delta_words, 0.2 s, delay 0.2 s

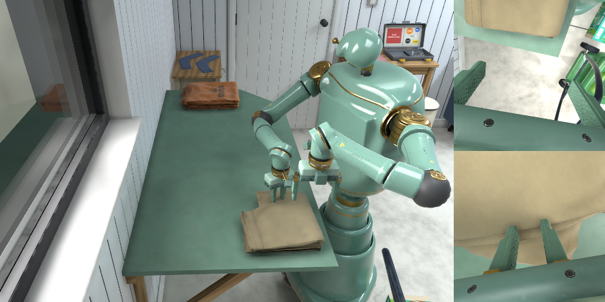R 202 972 1138, 0 100 -1, -90 0 -44, 30. L 269 756 895, -1 100 0, 100 1 3, 110. Base. Camera 1039, 0 55 83, 100 0 0

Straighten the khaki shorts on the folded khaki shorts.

R left 1 down 19 near 1 tipaway 0 L right 0 tipaway 0 B500500500
